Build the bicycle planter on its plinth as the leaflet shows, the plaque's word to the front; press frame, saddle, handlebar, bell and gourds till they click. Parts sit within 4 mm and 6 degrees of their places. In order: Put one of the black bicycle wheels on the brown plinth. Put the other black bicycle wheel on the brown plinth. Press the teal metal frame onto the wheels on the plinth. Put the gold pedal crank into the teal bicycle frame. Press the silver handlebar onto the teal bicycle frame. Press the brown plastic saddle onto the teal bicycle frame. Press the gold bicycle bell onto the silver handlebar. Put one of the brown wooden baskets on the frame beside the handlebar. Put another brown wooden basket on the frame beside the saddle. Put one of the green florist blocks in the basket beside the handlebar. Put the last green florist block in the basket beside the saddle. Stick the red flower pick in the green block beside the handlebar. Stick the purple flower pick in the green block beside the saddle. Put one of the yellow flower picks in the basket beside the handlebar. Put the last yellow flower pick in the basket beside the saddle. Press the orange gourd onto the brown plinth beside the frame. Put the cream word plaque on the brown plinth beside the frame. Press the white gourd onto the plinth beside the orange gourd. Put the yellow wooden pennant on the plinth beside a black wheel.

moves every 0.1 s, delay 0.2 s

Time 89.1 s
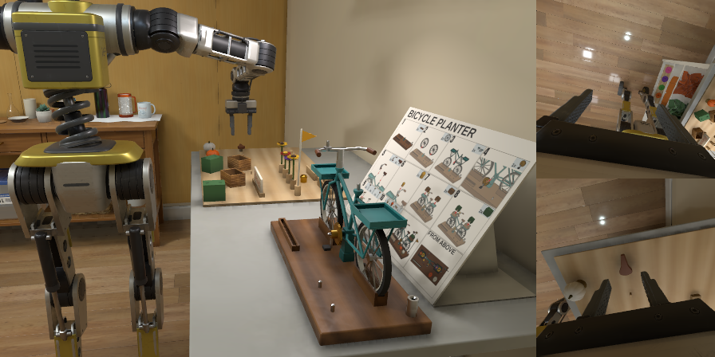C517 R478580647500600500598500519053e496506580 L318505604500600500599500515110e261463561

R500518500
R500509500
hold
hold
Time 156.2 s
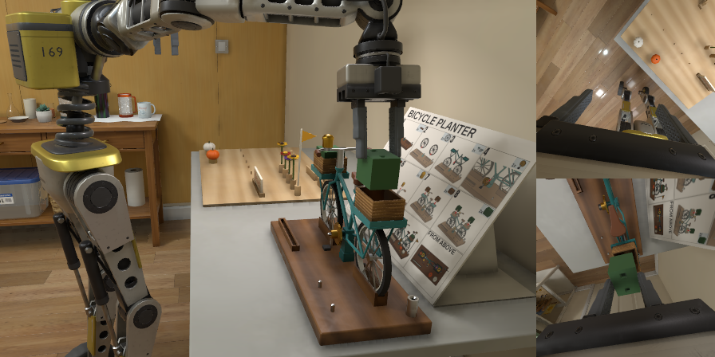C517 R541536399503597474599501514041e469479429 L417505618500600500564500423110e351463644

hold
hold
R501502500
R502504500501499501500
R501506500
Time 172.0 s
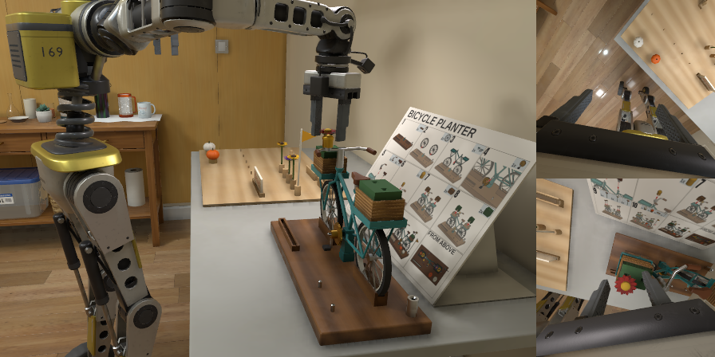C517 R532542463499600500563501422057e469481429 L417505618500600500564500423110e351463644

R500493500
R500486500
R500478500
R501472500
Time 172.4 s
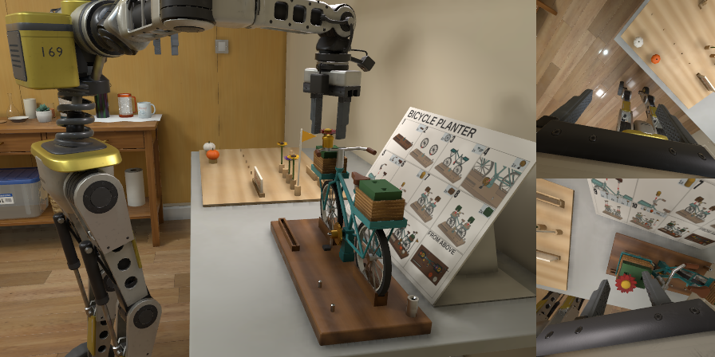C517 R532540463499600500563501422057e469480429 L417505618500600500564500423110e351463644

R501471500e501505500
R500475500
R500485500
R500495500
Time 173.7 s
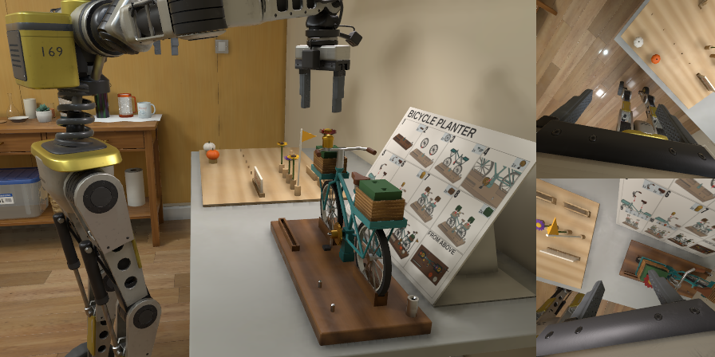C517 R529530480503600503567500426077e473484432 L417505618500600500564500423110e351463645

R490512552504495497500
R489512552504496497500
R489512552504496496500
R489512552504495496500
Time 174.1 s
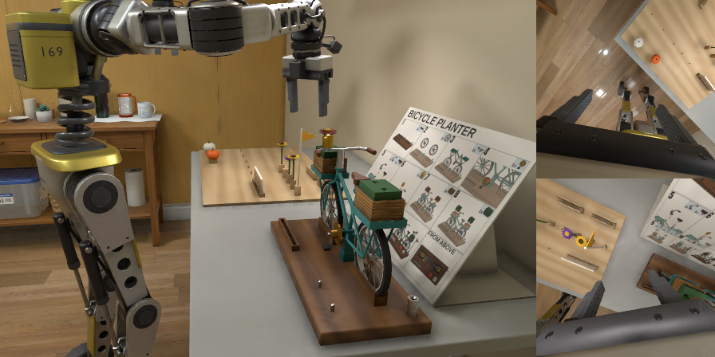C517 R525535499507599507571500430077e480491439 L417505618500600500564500423110e351463645

R489513552504495497500e517518530
R490515550504495497500
R490519548504496497500
R491528542504496498500
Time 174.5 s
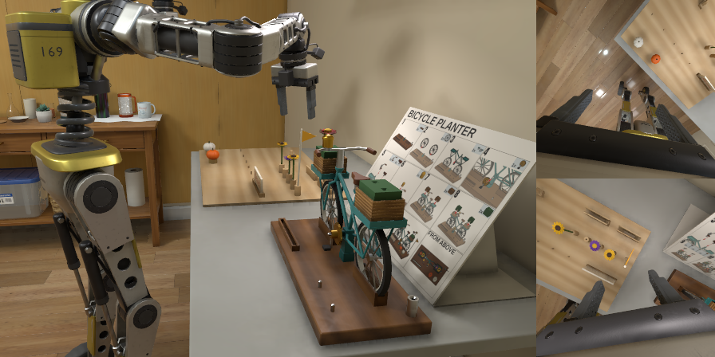C517 R520541524512598514576500435077e488500450 L417505618500600500564500423110e351463644

R493536535503497498500
R495537528502498498500
R495532521502498499500
R497519511
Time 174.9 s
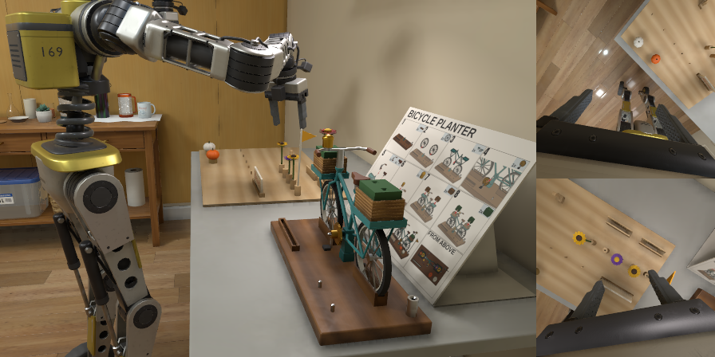C517 R517552542514597519580500440077e492508462 L417505618500600500564500423110e351463644

R499507503
R500500500
hold
R501502500500500500480
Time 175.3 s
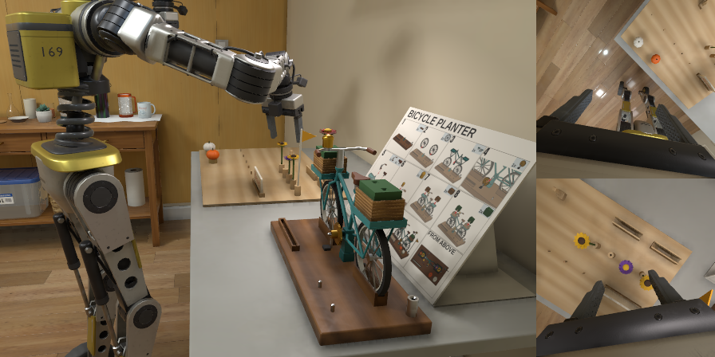C517 R516561548515597521581500441077e492513466 L417505618500600500564500423110e351463644

R503513503
R505525506
R506532508500500499500
R506532508
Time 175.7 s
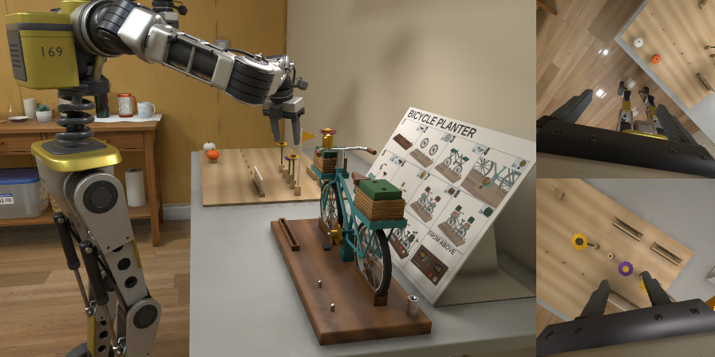C517 R516565549515597521581500441057e492514467 L417505618500600500564500423110e351463644

R504526506
R503518504
R501509502
R501503500
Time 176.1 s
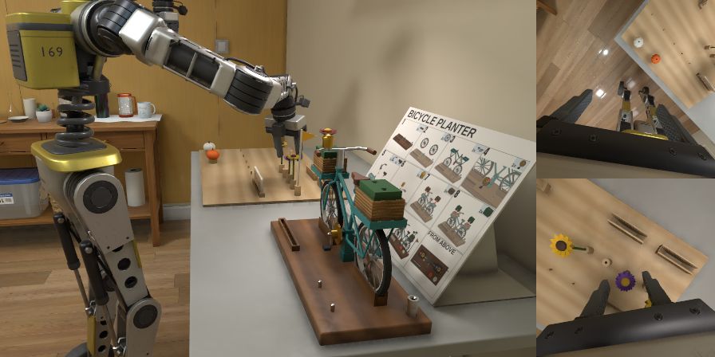C517 R519577552516597521581500441057e491519471 L417505618500600500564500423110e351463644

hold
hold
R500499500500500500460
R500500500500500500460
R500500500500500500460
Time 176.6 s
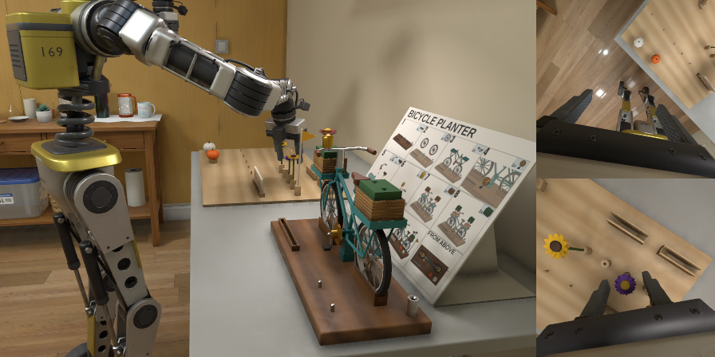C517 R519579552516596521581500441057e490520471 L417505618500600500564500423110e351463644

R500500500500500500490
R500498500500500500490
R500490500500500500490
R500481500
R500472500
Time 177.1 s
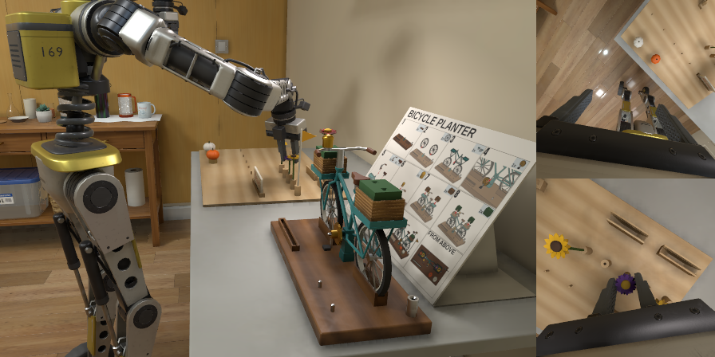C517 R519578552516597521581500441032e490520471 L417505618500600500564500423110e351463644

R500470500
R500479500
hold
hold
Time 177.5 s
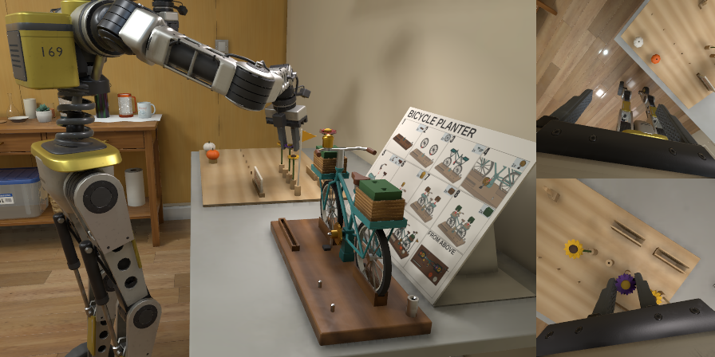C517 R519568552516596521581500441032e492517471 L417505618500600500564500423110e351463644

hold
hold
R502485495500501500500e502491495
R505469488500502500500e503484489
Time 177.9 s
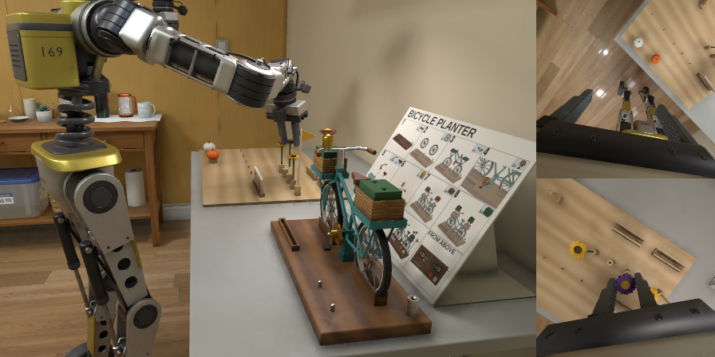C517 R519566552516596521581500441032e492516471 L417505618500600500564500423110e351463644

R509457481500504500500e503480486
R511454477500505500500e502478484
R514453472500506500500e500478482
R515456467500507501500
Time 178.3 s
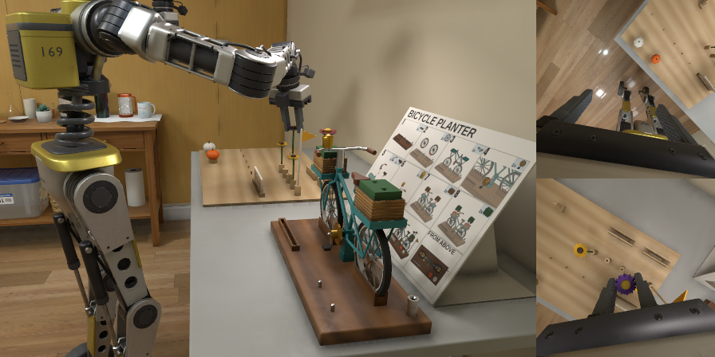C517 R521555547517596521579500439032e493510467 L417505618500600500564500423110e351463645

R516459463499508501500
R517463461499509500500
R519473456500510500500
R520484450500511500500
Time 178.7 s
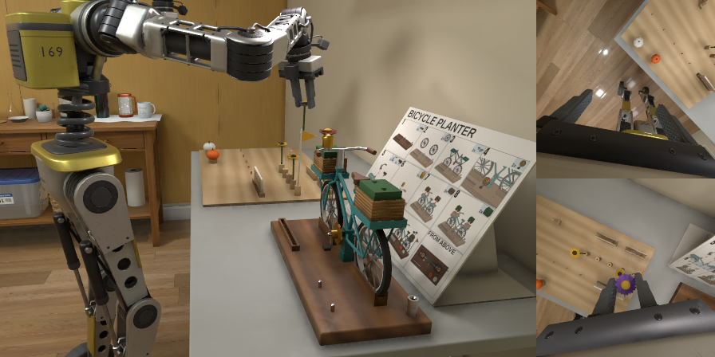C517 R528534532518597519571500430032e492502458 L417505618500600500564500423110e351463645

R520492446500511500500
R519494446499511500500
R518494445499512500500
R516494445500512499500
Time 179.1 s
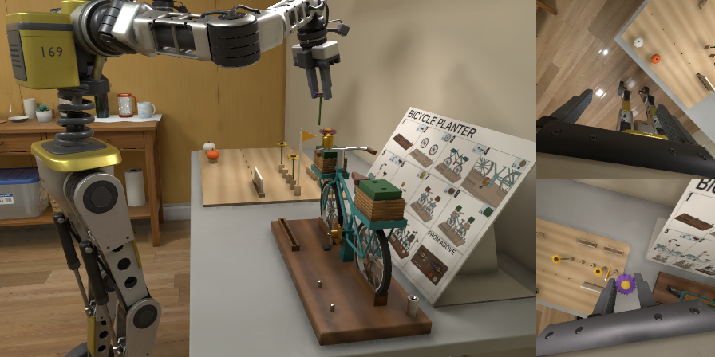C517 R536527510521596516559500419032e486495446 L417505618500600500564500423110e351463644

R514495444500511499500
R513495444499511500500
R511495443499512500500
R509494443500512500500
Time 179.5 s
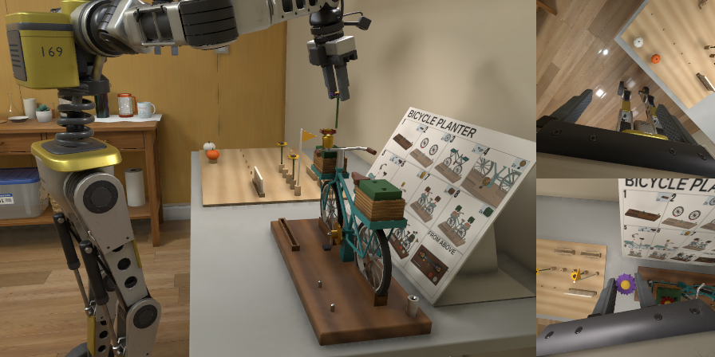C517 R542525486524596512545499411032e476487435 L417505618500600500564500423110e351463644

R506494443500512500500
R505494443499512500500e483491489
R503495443499511500500
R502496442500511500500
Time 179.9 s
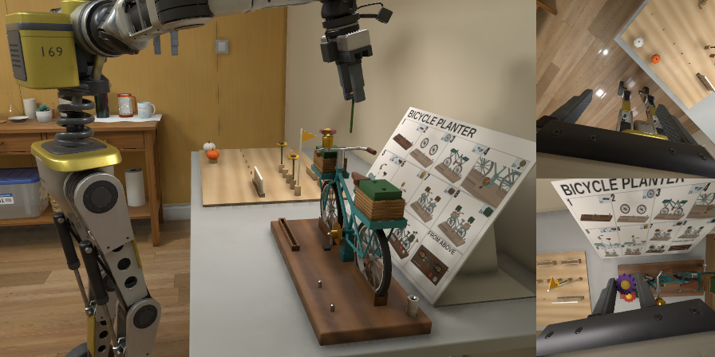C517 R545522462526596507528499404032e467480428 L417505618500600500564500423110e351463644

R500499441500512500500
R499501442499512500500
R497504443499511500500
R496507443499511500500
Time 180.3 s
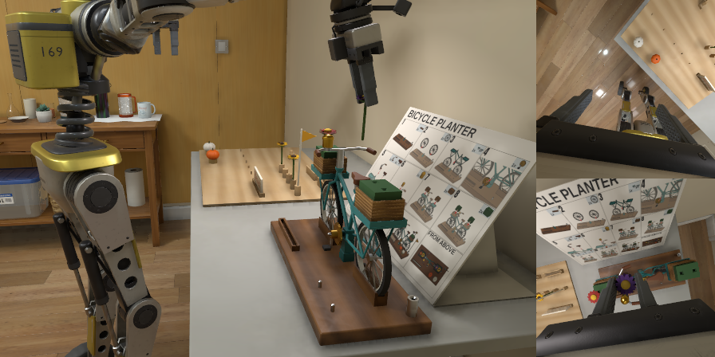C517 R545521437526596503512500401032e460476424 L417505618500600500564500423110e351463645

R496508445500511500500
R496508450500510500500
R497510461499508500500
R498511473499506500500
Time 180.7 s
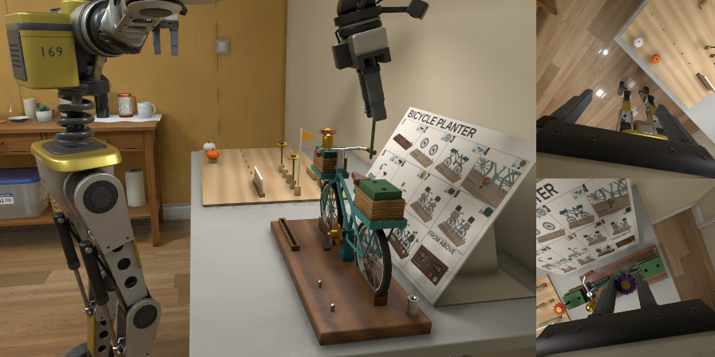C517 R543524413526596498495500400032e457475423 L417505618500600500564500423110e351463644

R499508487
hold
hold
hold
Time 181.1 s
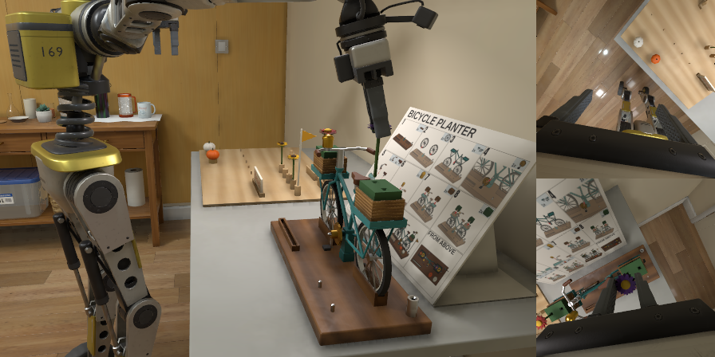C517 R542528403526596496489499401032e458476423 L417505618500600500564500423110e351463644

hold
R501502500499500498500
R501505500499500497500
R501506500
R500505499500500499500
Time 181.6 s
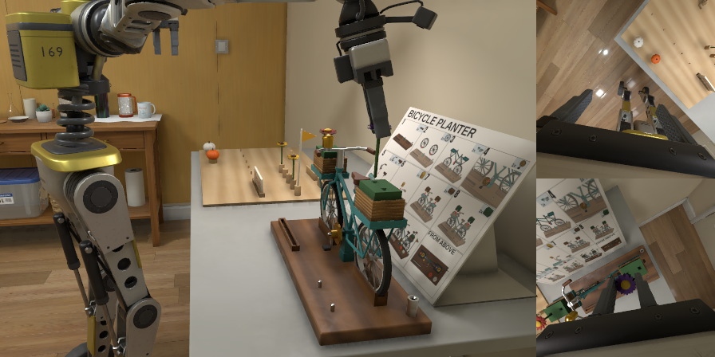C517 R542528404526596496489499401032e457476423 L417505618500600500564500423110e351463645

R500505500
R500506500
R500506500
R500506500
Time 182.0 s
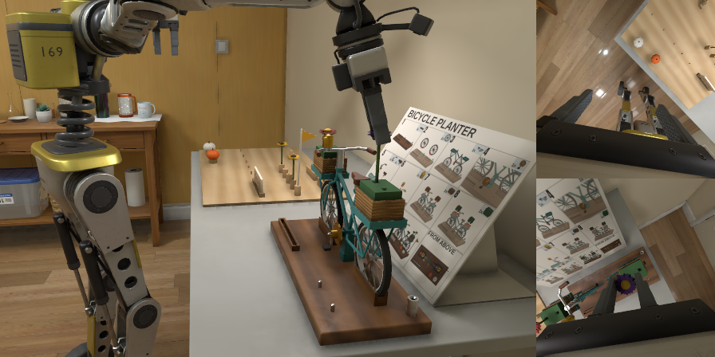C517 R542530403529596495489498401032e456476422 L417505618500600500564500423110e351463645

R500506500
R500506500
R500506500
R500506501
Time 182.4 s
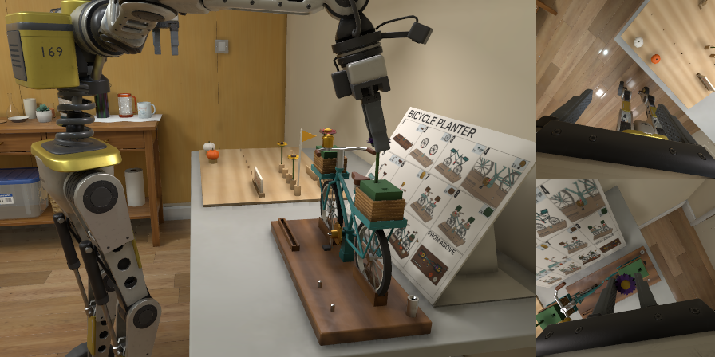C517 R542533403529596495489498401032e456477422 L417505618500600500564500423110e351463645

R500505501
R500505500
R500506499
R500506499
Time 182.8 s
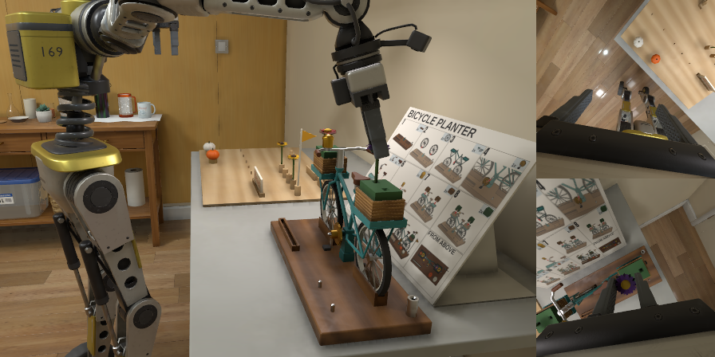C517 R542535404529596495489498401032e456477422 L417505618500600500564500423110e351463645

R500506500
R500506501
R500506500
R500505500
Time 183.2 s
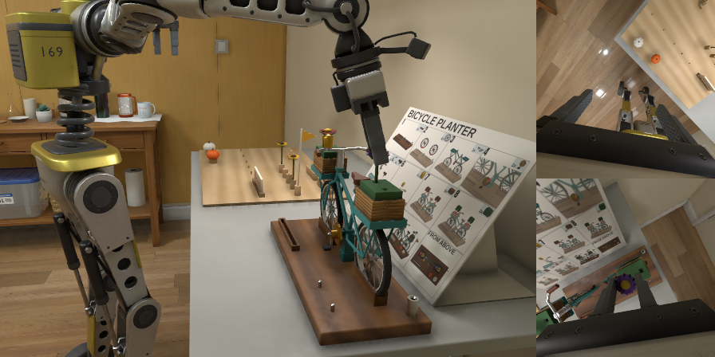C517 R542538403529596495489498401032e456477422 L417505618500600500564500423110e351463645

R500505500
R500506500
R500505500
hold
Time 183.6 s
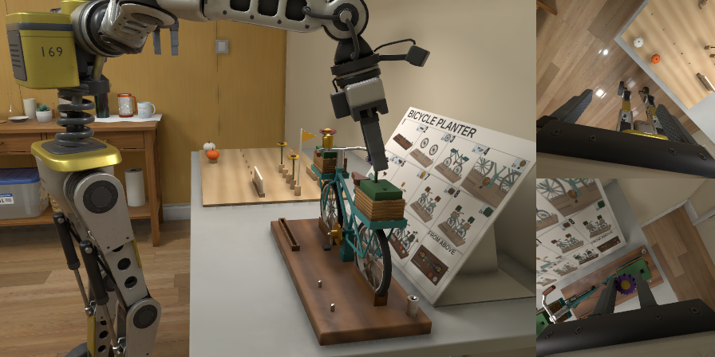C517 R542540403529595495489498401032e457478422 L417505618500600500564500423110e351463645

hold
R501501500500500500500
hold
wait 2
R500500500
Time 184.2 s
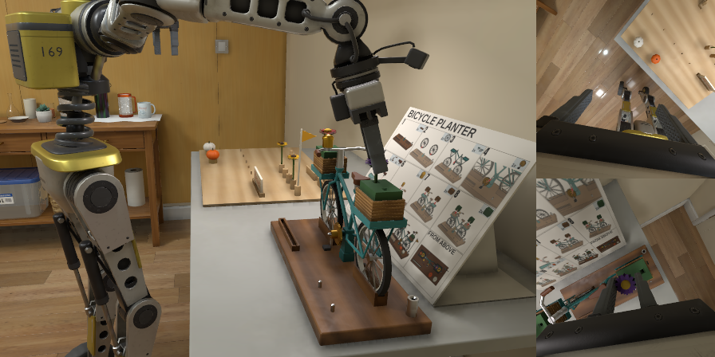C517 R542541403529595495488498401032e457478422 L417505618500600500564500423110e351463645

hold
hold
hold
R500500500500500500525
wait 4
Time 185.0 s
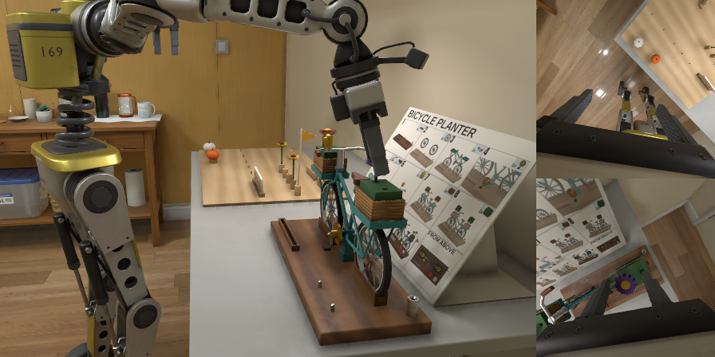C517 R542541404529595495489498401057e457478422 L417505618500600500564500423110e351463645

R499496500
R497490500
R495483501
R493476502
R494473501
R496473500
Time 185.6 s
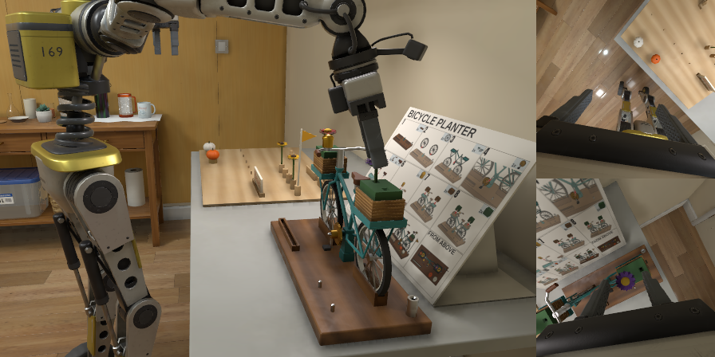C517 R541537404530595495488498401057e455477422 L417505618500600500564500423110e351463645

R498481500
hold
R500499500
hold
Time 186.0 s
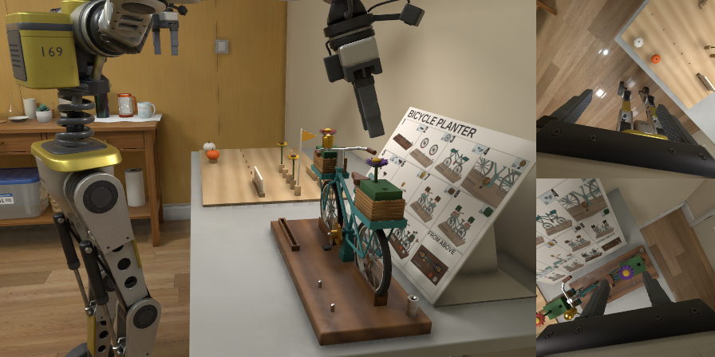C517 R539526404530595495489498401057e452474421 L417505618500600500564500423110e351463644

R500500500500500500520
R498501511500498500500
R495502528500495500500
R493503544500492501500
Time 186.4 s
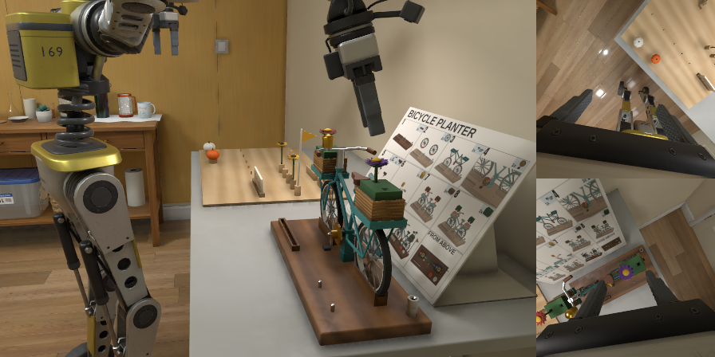C517 R539526404529595495489498401077e452474421 L417505618500600500564500423110e351463644

R491504552500491501500
R491504556501490500500
R490504556501490500500
R490504556501490501500
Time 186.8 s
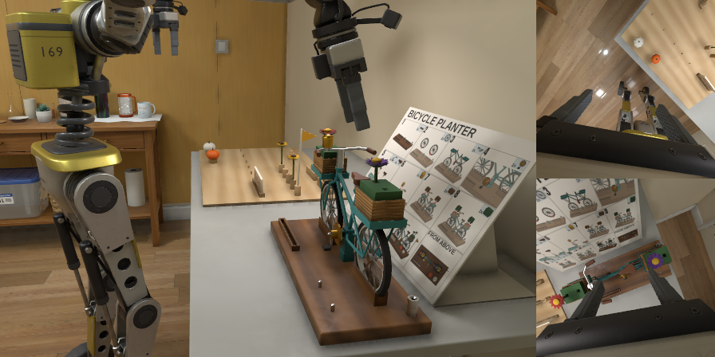C517 R536528423529596498500498400077e449472420 L417505618500600500564500423110e351463644

R490505557501490501500
R490505557501490501500
R490504556500490500500
R490504556500490500500
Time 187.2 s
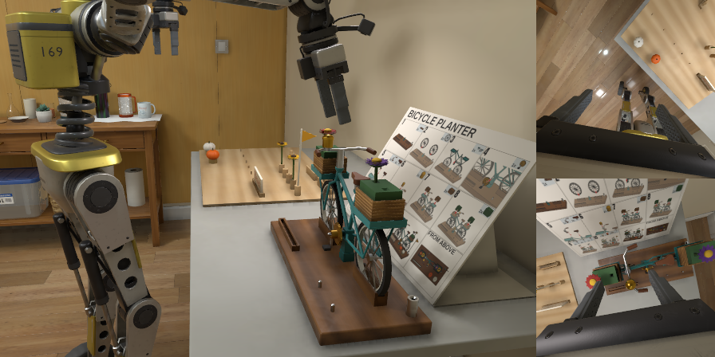C517 R533529445529596502513498401077e449471421 L417505618500600500564500423110e351463644

R490505556501490501500
R490506556501490501500
R491507556500490501500
R490509555500490501500
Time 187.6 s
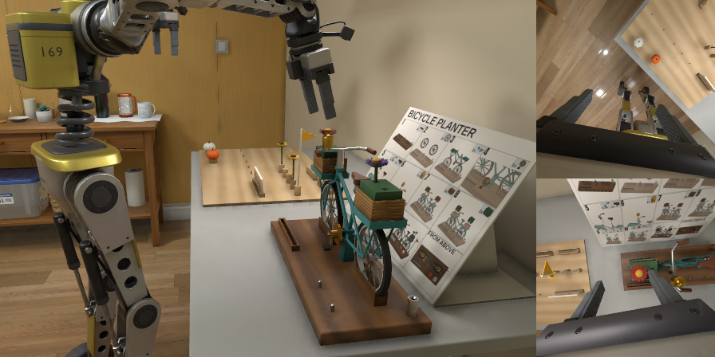C517 R529531472527596507529499404077e456473423 L417505618500600500564500423110e351463644

R490510555501490500500
R490510555501490500500
R490510555500490501500
R490511555500490501500
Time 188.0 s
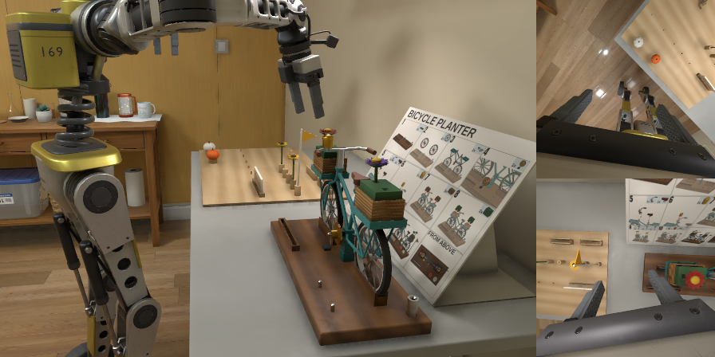C517 R525535495525596511543499410077e468481429 L417505618500600500564500423110e351463644

R491511556501490500500
R491510555501490500500e528526540
R490510555500490500500
R490511555500490500500
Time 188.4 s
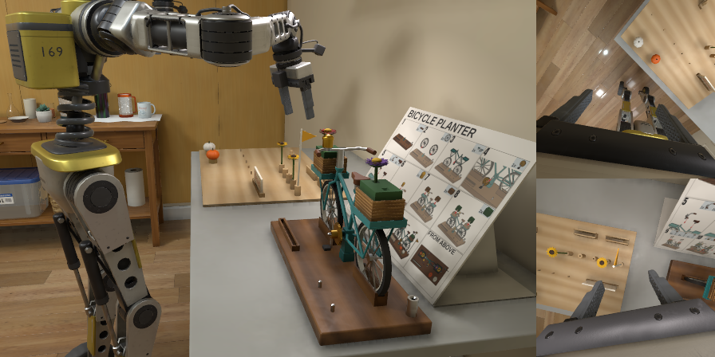C517 R521540519523596515556500417077e483494442 L417505618500600500564500423110e351463644

R490514554500490500500
R490516553500490500500
R490517553500491501500
R490519553501491501500
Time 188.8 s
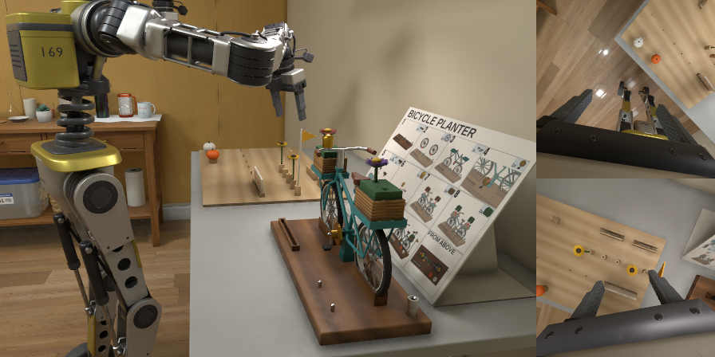C517 R518544540520596517566499425077e492504461 L417505618500600500564500423110e351463644

R490520552501491500500
R491518548500491500500
R492516543500492500500
R495511529501495500500
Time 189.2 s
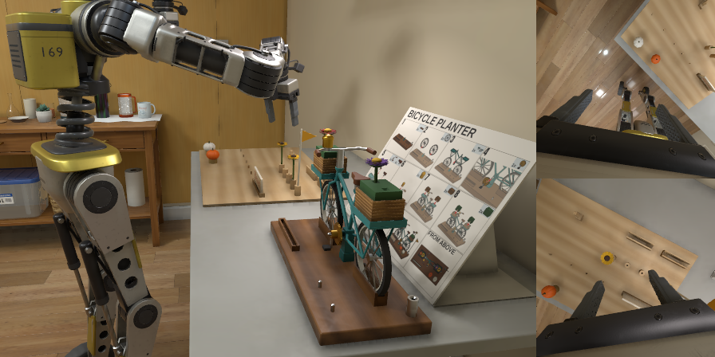C517 R514552562517597520576500435077e496512481 L417505618500600500564500423110e351463644

R498505512
hold
hold
R500502500500500500480
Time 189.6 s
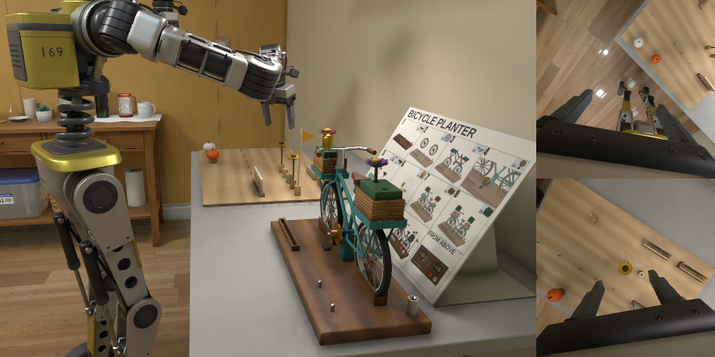C517 R512557575515597521581500441077e495514493 L417505618500600500564500423110e351463644

R501513503
R503526506500500499500
R504533507e496509505
R504532507
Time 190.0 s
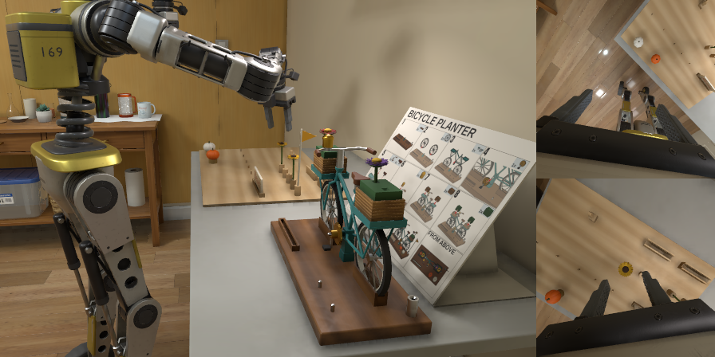C517 R512561576515597521581500441057e495515493 L417505618500600500564500423110e351463644

R504525505
R503518503
R501509502
R500503501
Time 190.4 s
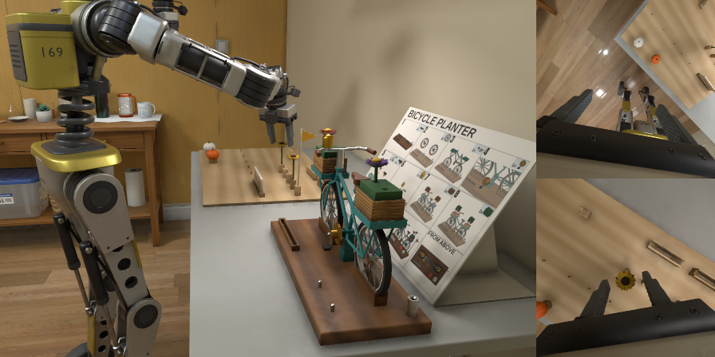C517 R514573578516597521581500441057e493519496 L417505618500600500564500423110e351463644

hold
R500500500500500500460
R501500500500500500460
R500500500500500500460
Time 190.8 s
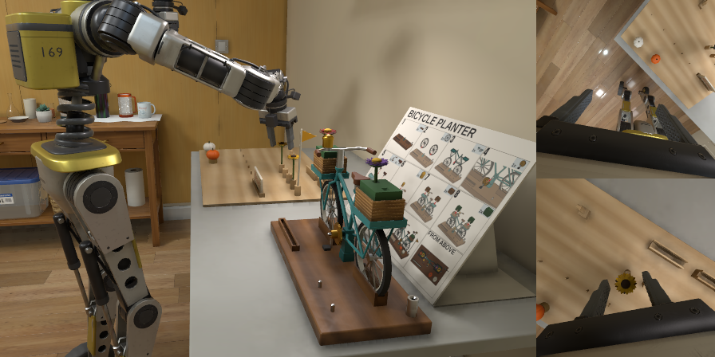C517 R514574579516597521581500441057e492520496 L417505618500600500564500423110e351463644

R500499500500500500490
R500498500500500500490
R500490500500500500490
R500481500
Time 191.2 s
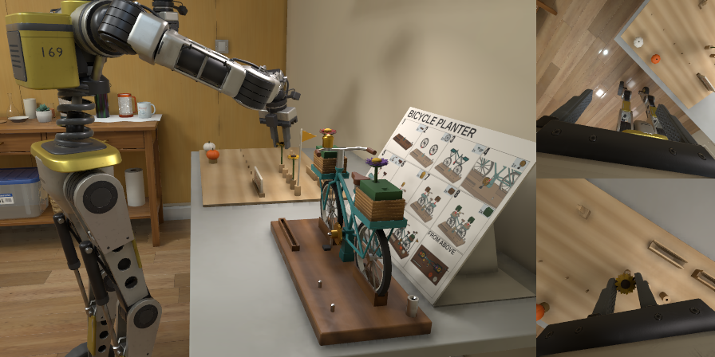C517 R514574579516597521581500441032e492520496 L417505618500600500564500423110e351463644

R500472500
R500470500
R500479500
hold
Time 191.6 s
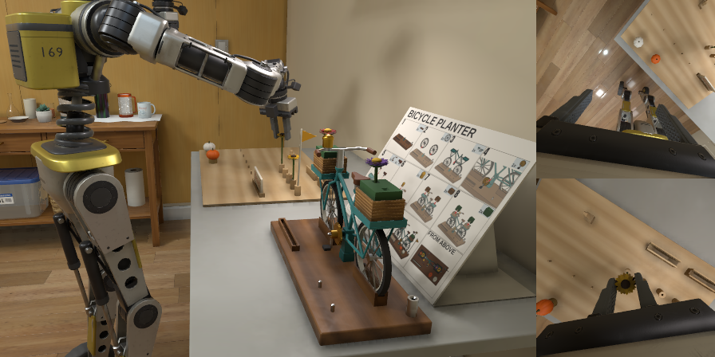C517 R514565579516596521581500441032e493518496 L417505618500600500564500423110e351463644

hold
hold
hold
R500493485
R501486470
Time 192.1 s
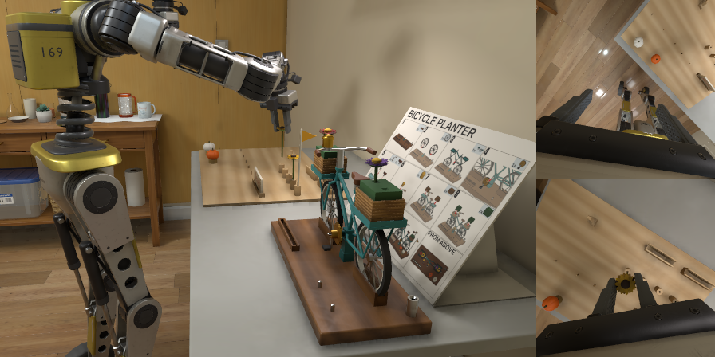C517 R514562579516597521581500441032e494516496 L417505618500600500564500423110e351463644

R502481457
R501479451
R502478449e500481452
R502478449499500501500e496481451
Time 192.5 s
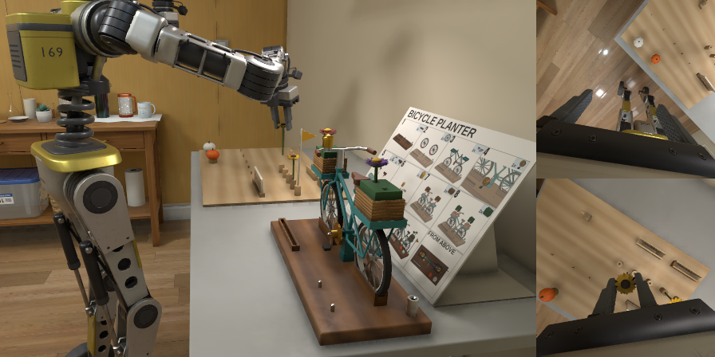C517 R514557568516596521581500441032e495514485 L417505618500600500564500423110e351463644

R503477448e492481453
R504477448e489478454
R505477448
R506477449499500501500
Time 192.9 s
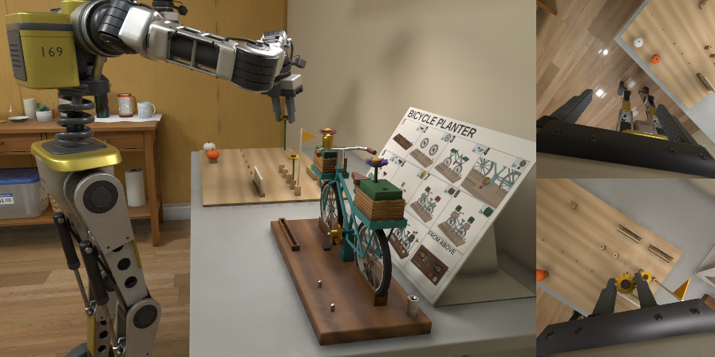C517 R515548549516597521581500441032e493506464 L417505618500600500564500423110e351463645

R507477449
R508477449
R509478449
R509478449499500500500
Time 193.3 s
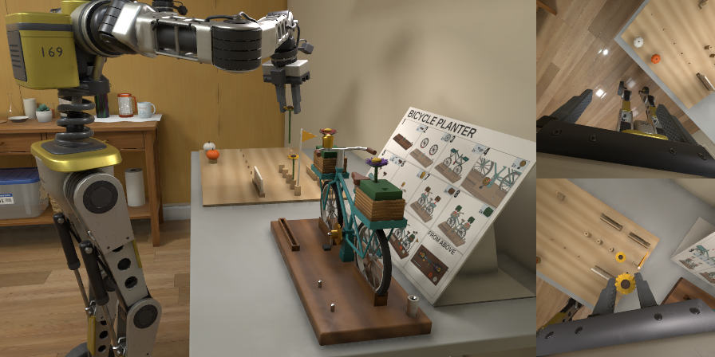C517 R517537524515597520581500441032e485496446 L417505618500600500564500423110e351463644

R511477449
R512477450
R513477451
R514477450499500501500
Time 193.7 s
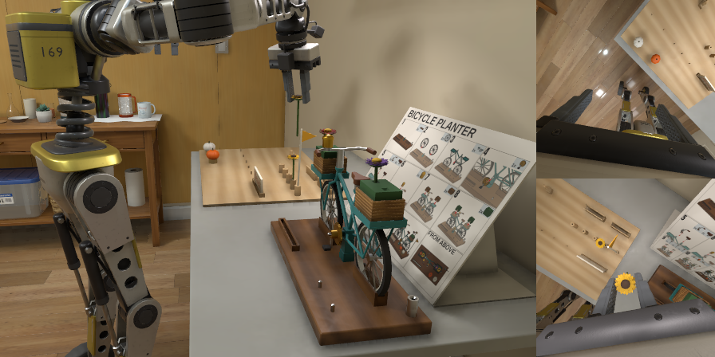C517 R520527502515597520581500441032e473485432 L417505618500600500564500423110e351463644

R515477450
R516479451
R516482450499500500500
R517489450e493499496
